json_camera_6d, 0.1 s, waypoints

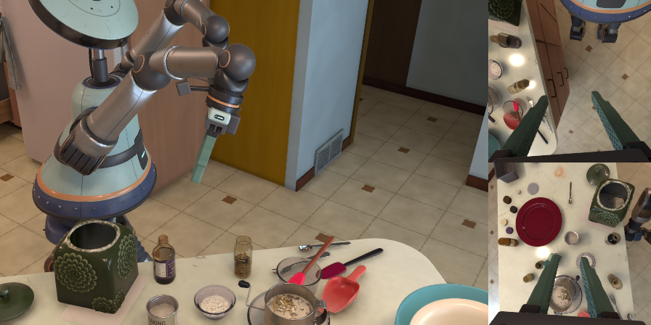R -91 20 1134, -35 90 27, -5 -31 95, 35. L -79 -124 1543, -3 93 38, -14 -38 92, 72. Camera 982, 4 -86 -50
{"right": {"position": [-0.091, 0.020, 1.134], "rotation": [-0.937, -0.316, -0.149, -0.049, -0.305, 0.951], "gripper": 0.035}, "left": {"position": [-0.079, -0.124, 1.543], "rotation": [-0.990, 0.025, -0.140, -0.139, -0.378, 0.915], "gripper": 0.072}}

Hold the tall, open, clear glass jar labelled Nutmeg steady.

{"right": {"position": [-0.092, 0.029, 1.120], "rotation": [-0.756, -0.589, -0.284, -0.234, -0.162, 0.959], "gripper": 0.027}, "left": {"position": [-0.069, -0.102, 1.552], "rotation": [-0.961, 0.065, -0.270, -0.277, -0.269, 0.922], "gripper": 0.072}}
